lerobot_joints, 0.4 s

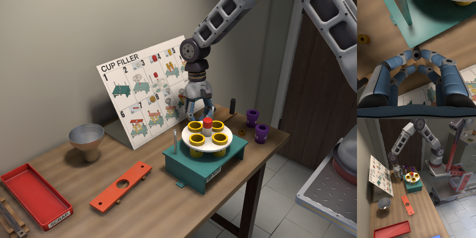R joints -11 36 104 9 50 -60, 791 127 63, -19 9 -98, 44 90 -1, 14, tips 18 -15 147, 18 15 147, -18 10 145, -18 -10 145. Torso joints 374. Base. Camera 236 836 657, 57 -61 -55, -74 -68 -1
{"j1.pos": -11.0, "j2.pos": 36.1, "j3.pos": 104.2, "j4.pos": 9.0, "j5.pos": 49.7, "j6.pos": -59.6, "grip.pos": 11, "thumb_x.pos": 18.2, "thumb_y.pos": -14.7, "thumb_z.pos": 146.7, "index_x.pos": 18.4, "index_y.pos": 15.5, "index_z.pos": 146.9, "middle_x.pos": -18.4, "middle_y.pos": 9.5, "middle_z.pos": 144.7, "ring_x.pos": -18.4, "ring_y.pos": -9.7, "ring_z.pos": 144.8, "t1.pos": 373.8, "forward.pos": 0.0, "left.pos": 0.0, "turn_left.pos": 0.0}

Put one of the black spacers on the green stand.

{"j1.pos": -11.0, "j2.pos": 34.2, "j3.pos": 103.7, "j4.pos": 8.7, "j5.pos": 52.2, "j6.pos": -59.1, "grip.pos": 0, "thumb_x.pos": 18.2, "thumb_y.pos": 3.8, "thumb_z.pos": 137.8, "index_x.pos": 18.4, "index_y.pos": -12.4, "index_z.pos": 133.2, "middle_x.pos": -18.4, "middle_y.pos": -10.1, "middle_z.pos": 134.1, "ring_x.pos": -18.4, "ring_y.pos": 9.9, "ring_z.pos": 134.2, "t1.pos": 373.9, "forward.pos": 0.0, "left.pos": 0.0, "turn_left.pos": 0.0}
